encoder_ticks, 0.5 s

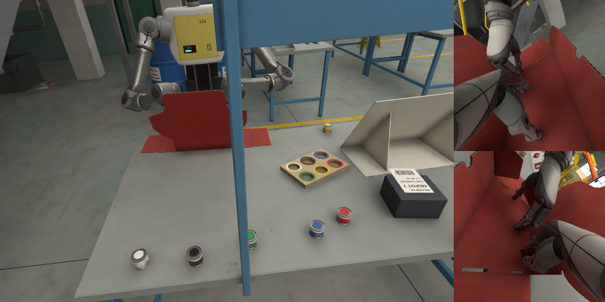R joints 23 26 -38 115 26 -74 -11, 589 -97 832, 26 -15 -95, 50 87 0, 0, tips 17 42 133, 25 56 136, 7 56 135, -11 55 131. L joints 37 33 -49 108 59 -65 -15, 561 35 818, 1 -2 -100, -23 97 -2, 93, tips 10 3 134, 25 -105 135, 6 -107 135, -12 -105 131. Torso joints 741. Base. Camera 1621 50 1409, -84 3 -54, 8 99 -8
2310,2340,1616,3360,2343,1208,1919,0,17,42,133,25,56,136,7,56,135,-11,55,131,2464,2427,1488,3281,2721,1314,1883,93,10,3,134,25,-105,135,6,-107,135,-12,-105,131,741,0,0,2048

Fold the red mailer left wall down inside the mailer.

2291,2330,1597,3347,2286,1232,1923,0,18,57,128,23,45,132,6,53,133,-11,52,130,2464,2422,1482,3267,2715,1311,1887,78,11,0,134,25,-104,135,4,-102,136,-12,-105,131,740,0,0,2048
